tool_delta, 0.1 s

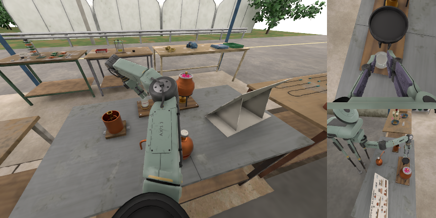R -140 395 630, 46 86 21, 42 0 -91, 27. Base. Head -15 40. Camera 1326, 0 64 77, 100 0 0

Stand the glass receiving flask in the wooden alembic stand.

R496501505500500500474 B500500500
